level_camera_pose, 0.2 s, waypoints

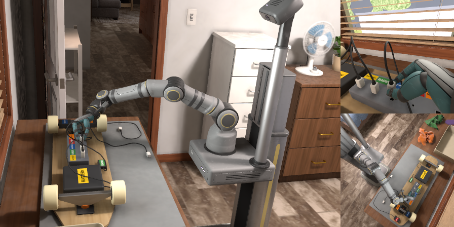R -309 744 1477, 14 69 -71, -97 -6 -25, 5, tips 13 25 104, 14 46 105, 6 38 52. Base. Camera 842, 3 38 92, 100 -8 0
R423686619514569429403494475005t500500500i500500500m500500500 B500500500

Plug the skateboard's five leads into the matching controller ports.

R423687619519569430404500474000t502518495i503482492
